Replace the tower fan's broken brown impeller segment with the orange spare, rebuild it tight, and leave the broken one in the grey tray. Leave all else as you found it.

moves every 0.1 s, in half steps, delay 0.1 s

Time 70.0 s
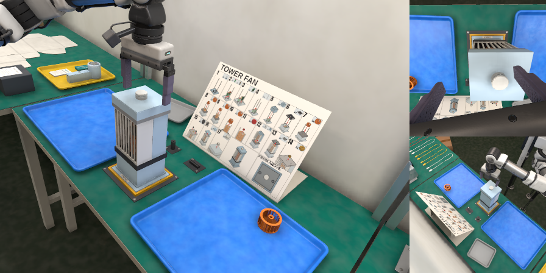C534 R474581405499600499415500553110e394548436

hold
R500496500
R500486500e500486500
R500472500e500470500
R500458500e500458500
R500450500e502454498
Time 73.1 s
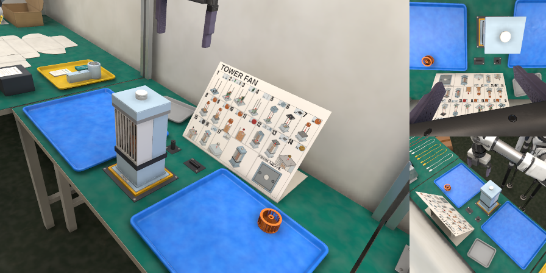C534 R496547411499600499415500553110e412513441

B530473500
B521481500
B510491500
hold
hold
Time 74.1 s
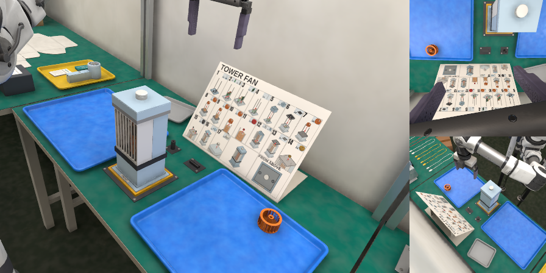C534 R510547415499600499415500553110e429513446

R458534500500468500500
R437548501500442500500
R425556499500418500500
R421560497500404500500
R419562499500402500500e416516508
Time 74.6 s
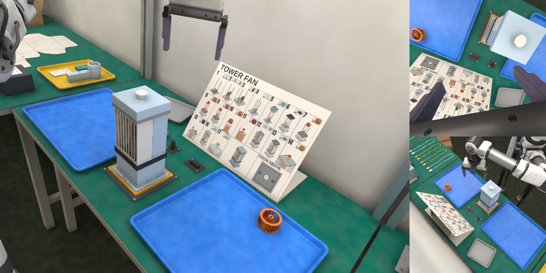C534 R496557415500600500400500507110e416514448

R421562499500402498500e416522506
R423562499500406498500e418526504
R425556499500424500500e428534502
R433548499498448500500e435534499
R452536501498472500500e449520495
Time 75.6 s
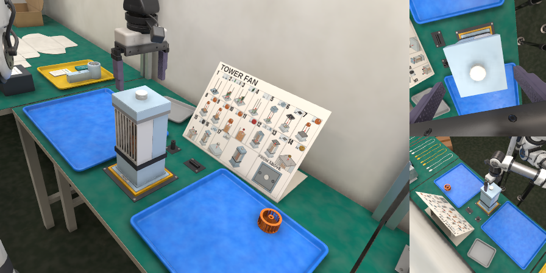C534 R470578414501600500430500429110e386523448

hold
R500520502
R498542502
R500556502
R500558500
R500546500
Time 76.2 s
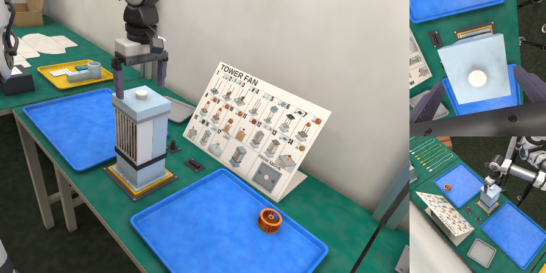C534 R470585415500600500429500429110e386526449

R500530500502500500500
R500516500
R500510500
hold
hold
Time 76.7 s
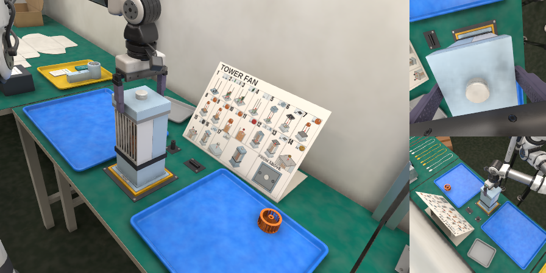C534 R470593415500600500429500429110e387529450

R500500500500500500460
R500500500500500500460
R500500500500500500460
hold
hold
R500500500500500500490
R500500500500500500490
R500500500500500500490
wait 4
R500500500500496500500
R500500500500492500500
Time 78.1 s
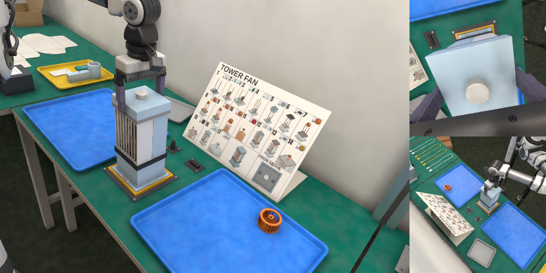C534 R470593414500600500429500429102e387529450

R500500500500490500500
R500498500500488500500
R500496500500486500500
R500494500
R500490500
R500488500
R500488500
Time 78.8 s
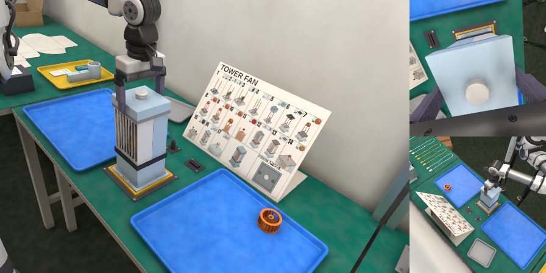C534 R470593415500600500431500428102e387528450

R500494500
hold
hold
hold
R500476500
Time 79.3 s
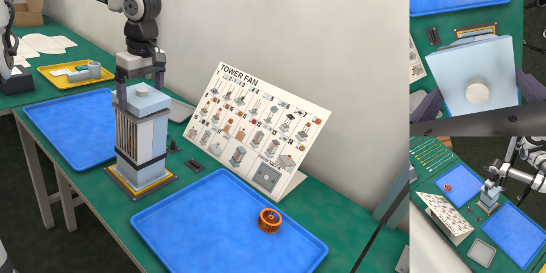C534 R470591415500600500435500424102e387527450

R496456503
R472454518
R447468536
R425482553
R415494558500502502500
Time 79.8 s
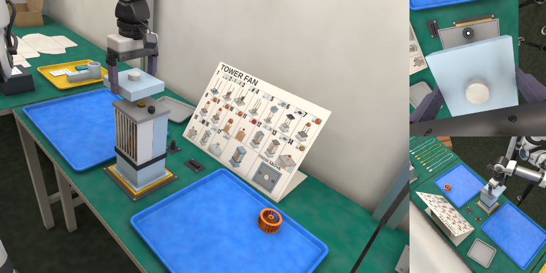C534 R463582420501600500435501424102e378525446

R412500561
R412500563500502502500
R410502563
R410508561500502502500
R412514561
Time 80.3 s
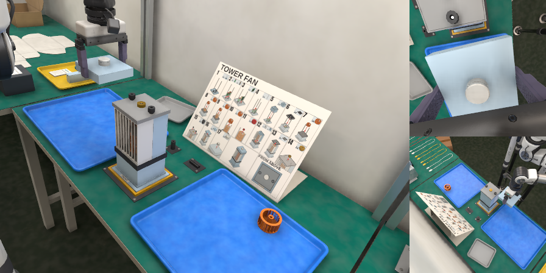C534 R439582436500600500433500425102e352533433

R414520561500502500500
R416528560500502500500
R417538558
R423548555502502502500
R429558553
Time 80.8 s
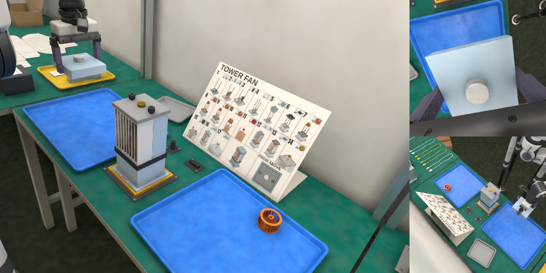C534 R417590452501600500432500427102e336543417

R434570548500502502500
R441578541
R452588535500502500500
R460594528e491552477
R469598523502502500500e498552484
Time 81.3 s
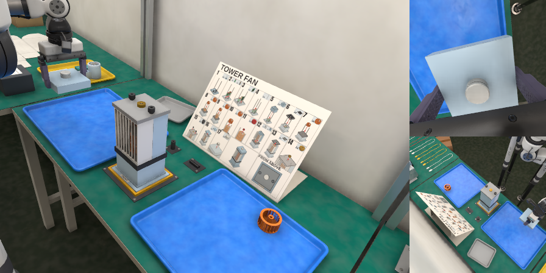C534 R402610463500600499431500428102e330554408

R478602517e500548488
R485604510500502502500e505550493
R489604508
R495600505
R498590502
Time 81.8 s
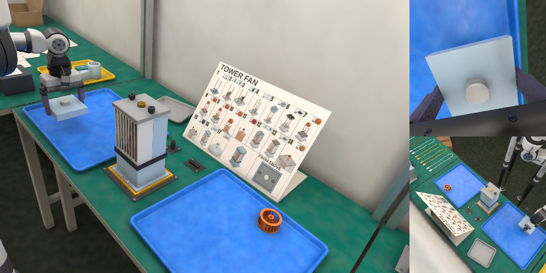C534 R397638466500600500430499429102e331567405

R500568500
R500546500
R500524500e503520495
R500510500e501512496
hold
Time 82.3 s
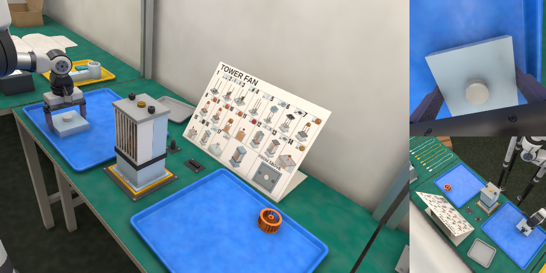C534 R397651466500600500430500429102e333575405

R500502500
hold
hold
R500500500500500502510
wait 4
R500498500500500500500
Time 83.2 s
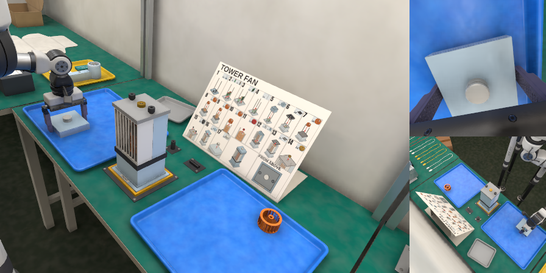C534 R397652466500600500430500429110e333575405

hold
hold
hold
R500472500
R500442500500502500460
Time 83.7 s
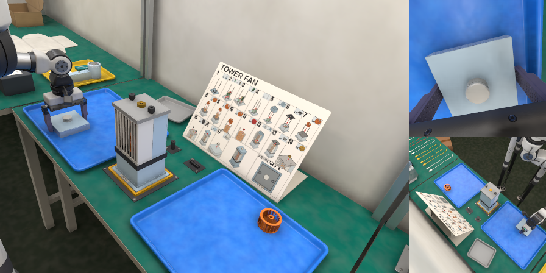C534 R397651466500600500430500429110e333575405

R500414498500510500460
R503400495500520500460e488452502
R507394495500538500500e490448503
R513394492498558500460
R520396487498572502460
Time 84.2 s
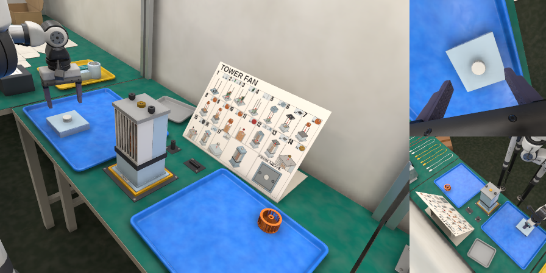C534 R398627465500600501416500445075e330564405

R529398480500578502460
R539404474500582500460
R546410469498582500460
R557418464498582500500e518466530
R565428456498582500500e523478537
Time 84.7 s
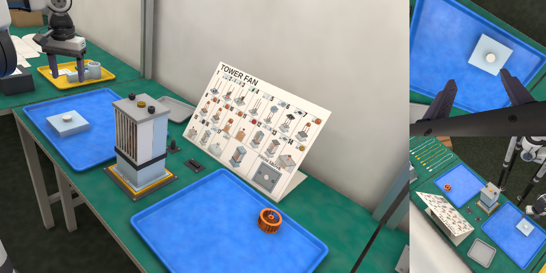C534 R407601459500600501401500514064e331547409

R572440451498582500468
R580448448500582500500
R585462443500582500500
R587470443500580500500
R587480441498580500500
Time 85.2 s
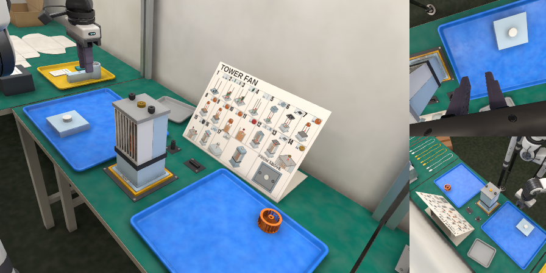C534 R427587445500600501437500578025e339541421

R589486441498580500500
R591492441500572500500
R591498441500562500500
R585500443500548500500
R578500449500536500500
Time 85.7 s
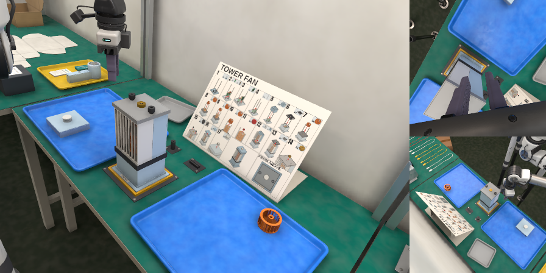C534 R451584430500600500497500600025e360539440

R559500461500522498500
R539500474500510498500
R520500485
R511500492
R504500497498500500500
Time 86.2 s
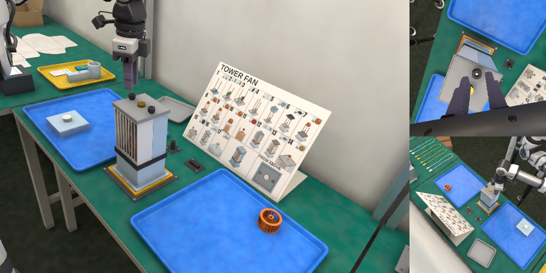C534 R462584422500600501511499599025e376537448

hold
hold
R500520500
R502538498
R502540500
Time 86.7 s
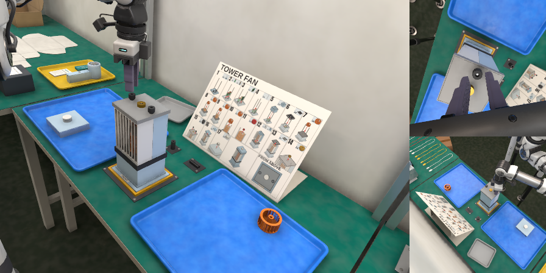C534 R462587422500600500511500599025e377538449

R500530500
R498518500
R500508500
hold
hold
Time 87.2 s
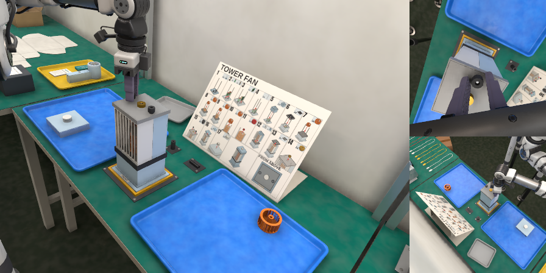C534 R463592422500600500511500599025e377541449

R500500500500500500475
hold
hold
hold
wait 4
R500500500502456500500
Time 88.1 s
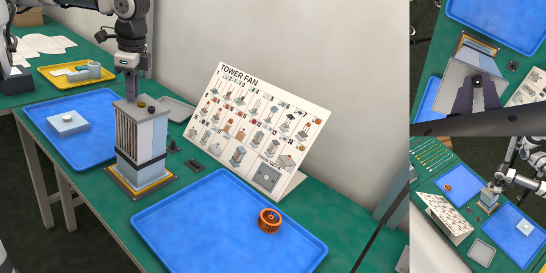C534 R463592422500600500511500599015e377541449

R500500500500410500500
R500500500500388498500
R500500500502388498500
R500500500500388498500
R500500500500388498500
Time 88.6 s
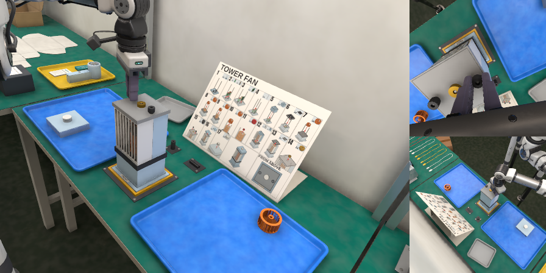C534 R463592422500600500443500582015e376536448

R500500500500388498500e498460488
R500500500500386498500
R500500498500386498500
R500500498500388498500
R502500498500388498500
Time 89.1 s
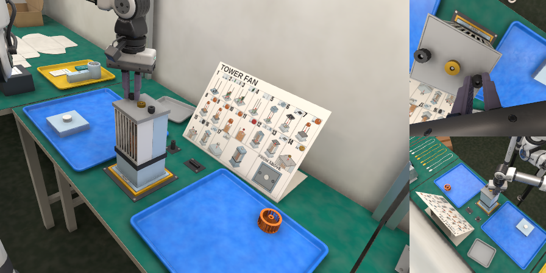C534 R463592422499600500400499495015e376527446

R502500498500388498500
R502500500502388498500e499480494
R502500500502388498500e496502501
R502500500502388498500
R502500500502388498500e497490496
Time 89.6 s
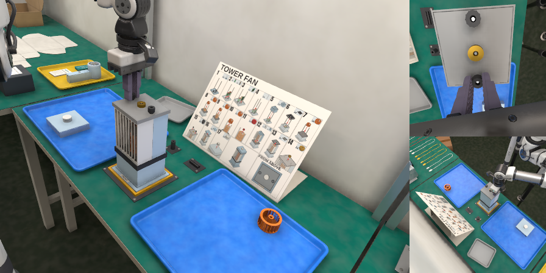C534 R462592422499600500452499412015e376521444

R502500500501388496500e496508501
R502500500502388498500
R500500500502388498500e498504500
R500500500502386498500e496512503
R500500500502386498500
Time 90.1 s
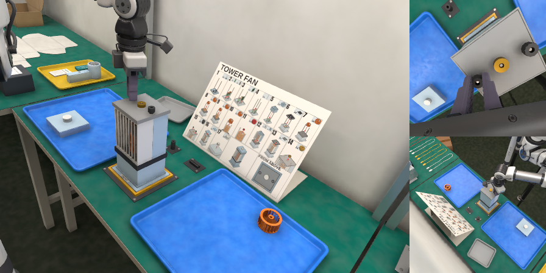C534 R463592422499600499549500413015e376520444

R500500500502388498500e500502500
R500500500502388498500e500504500
R500500500502388500500e502496500
R500500500500388500500e500504502
R500500500500386498500e500500498
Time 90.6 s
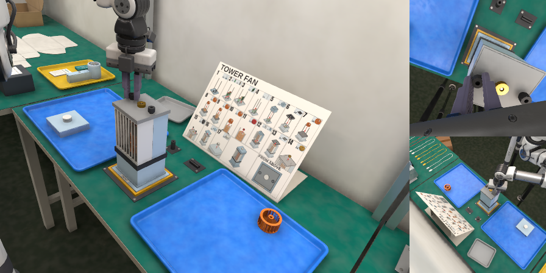C534 R463592422500600500600500496015e376520444

R500500500502386498500
R500500500500394498510
R500500500500434498500
R500500500500474500500
hold
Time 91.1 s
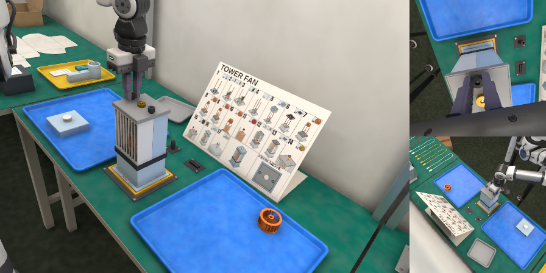C534 R463592422500600500566500575022e377515442

hold
hold
R500500500500548500500
R500500500500594500500e494538513
R500502500500614500500
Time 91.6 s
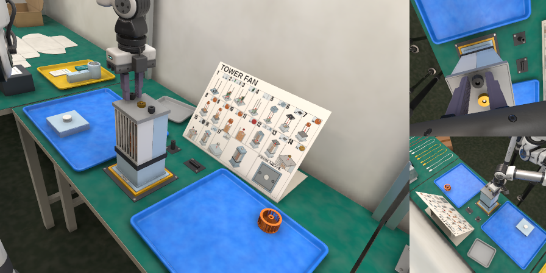C534 R463592422500600500579500561025e377516442

R500500500500614500500
R500500500502614500500
R500500500502614502500e500538512
R500500500500616502500
R500500500500616502500
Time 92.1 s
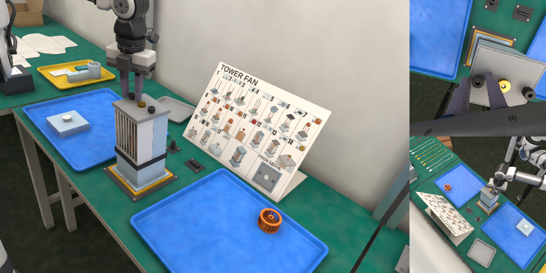C534 R463592422500600501593500463025e376527446

R500500500500614502500
R500500500500614500500
R500500502500616500500
R500500500500616502500e501534508
R500500500500614502500
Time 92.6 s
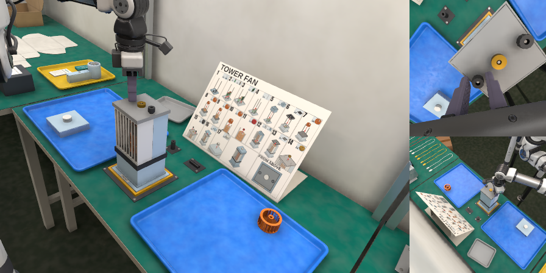C534 R463592422500600500514500401025e376535448

R500500500500614502500
R500500500500616502500
R500500500500616502500
R500500500500614500500
R500500500500614500500
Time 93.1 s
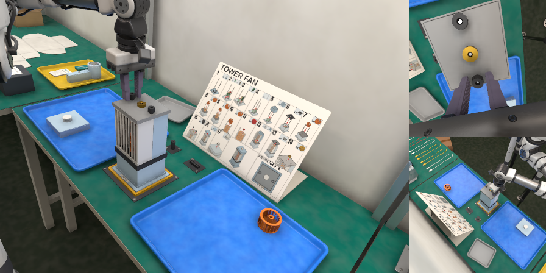C534 R463592422500600500422500437025e377543449

R500500500500616502500e504504501
R500502500500616502500e504490499
R500502500500616502500
R500500500500614500500
R500500500500614500500e502510500
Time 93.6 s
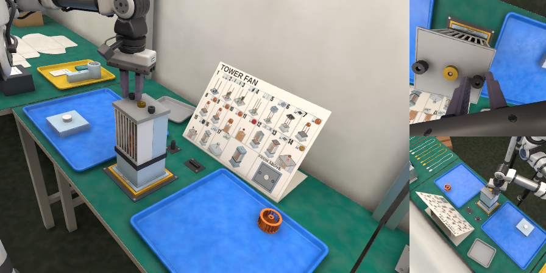C534 R463592422500600500407500536025e377545449

R500500500502616502500e496482499
R500500500502616502500
R500498500500608502475
R500500500498566500500
hold
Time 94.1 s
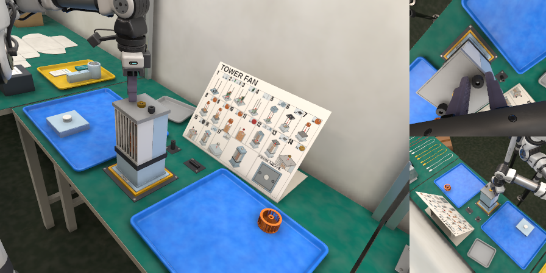C534 R463592422500600500479500598025e377545449

R500500500500500500500
R500500500502496500500
R500500500500492500500
R500500500500484500500
R500500500500448500500
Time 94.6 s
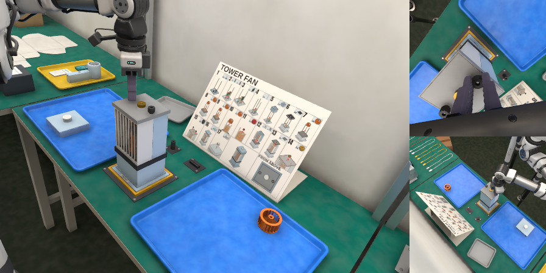C534 R463592422500600500478500597016e377546449

R500500500500410500500
R500500500500390500500
R500500500500388500500
R500500500500388498500
R500500500500386498500
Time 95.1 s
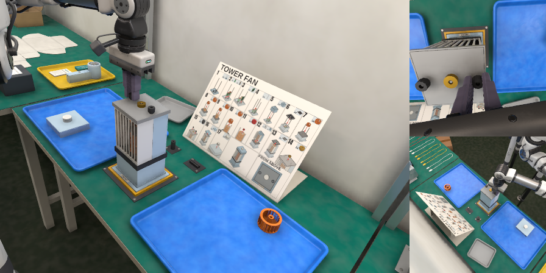C534 R463592422500600500413500549016e377541449

R500500500500386498500
R500500500500386498500
R500500500502386498500
R500500500502386498500
R500500500502386498500
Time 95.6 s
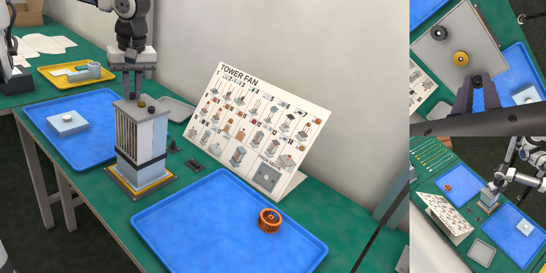C534 R463592422499600500413499450016e376532447

R500500500502386498500
R500500500502386498500
R500500500502388498500e497470492
R500500500502388498500
R500500500502386498500
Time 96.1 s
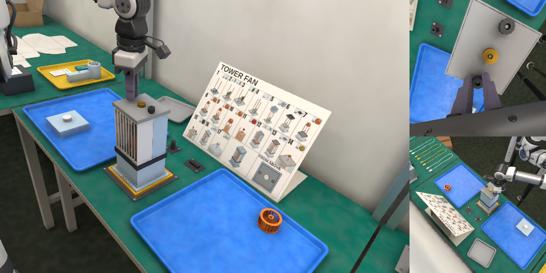C534 R463592422499600500498500400016e376523445

R500500500502386498500e497494496
R500500500502386498500e498500498
R500500500502386498500e499492496
R500500500502386498500e498504500
R500500500502386498500
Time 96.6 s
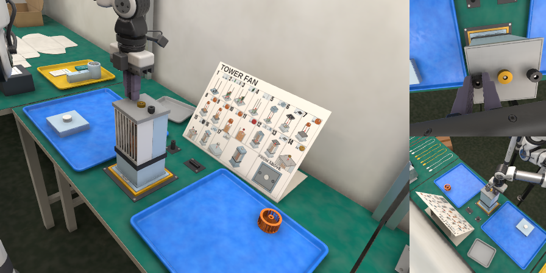C534 R463592422500600499585500447016e376519444

R500500500502386498500e500504500
R500500500502386498500e500510502
R502500500500386498500
R502500500500386498500
R502500500500394498510e500496498
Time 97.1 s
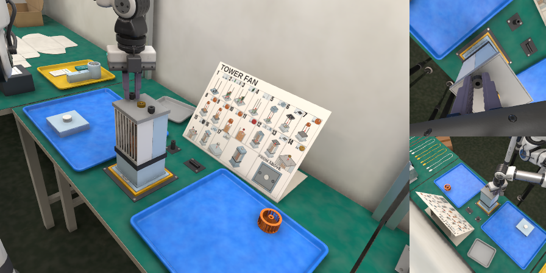C534 R462592422499600500589501545016e376519443

R502500500502432498500e497520507
hold
hold
R500500500500500500500
hold
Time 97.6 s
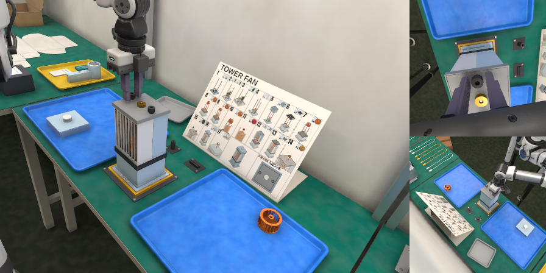C534 R463592422500600501564500577026e376519444

R500500500
hold
hold
R500500500500544500500
R500500500500586500500
R500500500500604500500e498542512
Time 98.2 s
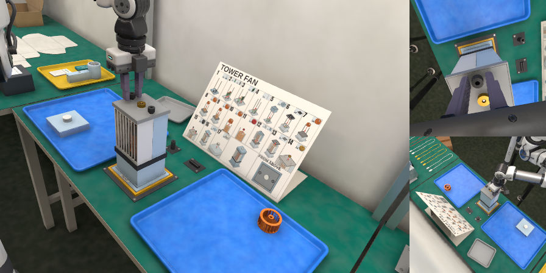C534 R463592422500600500578500562026e376520444

R500500500500606502500
R500500500500608502500
R500500500500606502500
R500500500500606500500
R500500500500606500500e501538508
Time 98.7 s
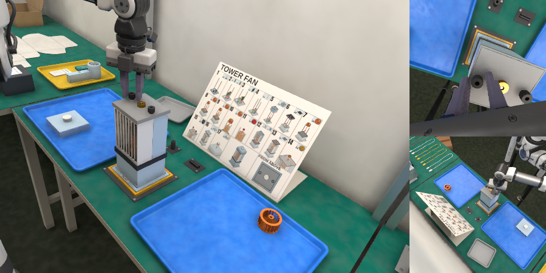C534 R463592422500600500596500472026e376529447

R500500500500606502500
R500500500500608502500
R500500500500608502500
R500500500500606500500
R500500502500606500500
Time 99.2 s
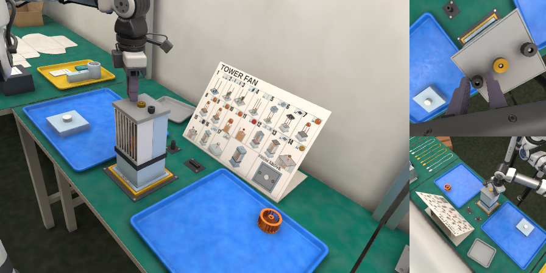C534 R463592422500600500531500405026e377537448

R500500500500606500500e505532503
R500500500500606502500
R500500500500606502500
R500500500500606502500
R500502500500608500500e500500498
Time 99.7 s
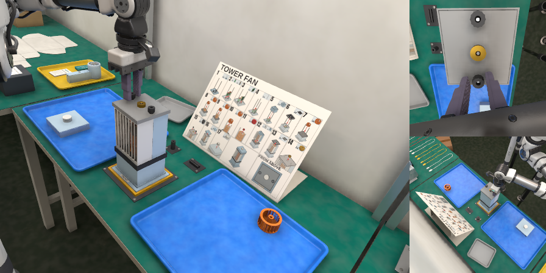C534 R463592422500600500440500420026e377544449

R500502500500608500500e495484497
R498500500500606502500
R500498500500606502500
R500500500500606500500
R500500500500608500500e496494499
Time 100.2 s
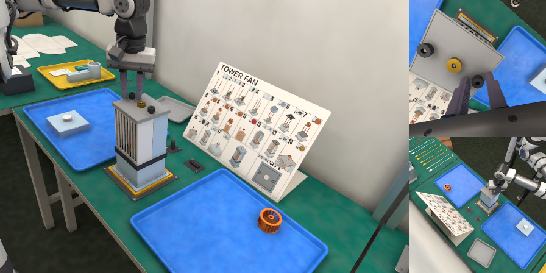C534 R463592422500600500400500505026e377545449

R500500500500608502500e498484500
R500500500502606502500
R500502500500598500474
R500502500500562500500
hold
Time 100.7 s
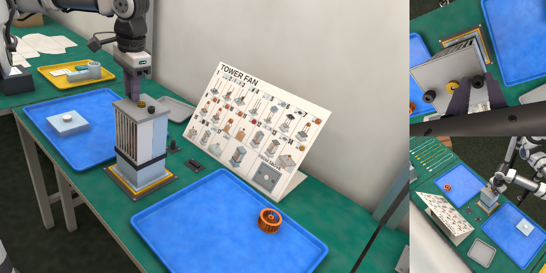C534 R463592422500600500443500582026e377546449

R500498500500500500500
R500500500500494500500
R500500500500492500500
R500500500500484500500
R500498500500448500500
